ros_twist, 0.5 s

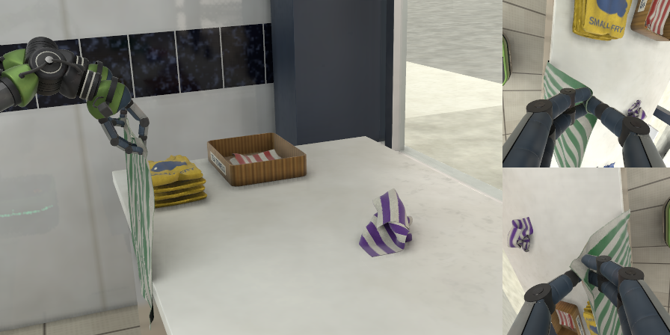R 481 -134 292, 44 -5 -90, -89 14 -44, 0, tips 0 -4 145, 12 3 146, -12 4 147. L 482 134 292, 44 0 -90, 89 7 44, 0, tips 0 5 145, 12 -3 145, -12 -3 147. Base. Camera 287 -1438 644, 31 90 -30, 94 -34 -5

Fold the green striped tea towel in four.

right_twist: {linear: {x: -0.005, y: -0.001, z: 0.002}, angular: {x: 0.00, y: 0.00, z: 0.00}}
right_gripper: {position: 0.000}
right_thumb: {thumb_x: 0.000, thumb_y: 0.000, thumb_z: 0.000}
right_index: {index_x: 0.000, index_y: 0.000, index_z: 0.000}
right_middle: {middle_x: 0.000, middle_y: 0.000, middle_z: 0.000}
left_twist: {linear: {x: -0.005, y: -0.001, z: 0.002}, angular: {x: 0.00, y: -0.01, z: 0.00}}
left_gripper: {position: 0.000}
left_thumb: {thumb_x: 0.000, thumb_y: 0.000, thumb_z: 0.000}
left_index: {index_x: 0.000, index_y: 0.000, index_z: 0.000}
left_middle: {middle_x: 0.000, middle_y: 0.000, middle_z: 0.000}
cmd_vel: {linear: {x: 0.023, y: 0.004}, angular: {z: -0.004}}
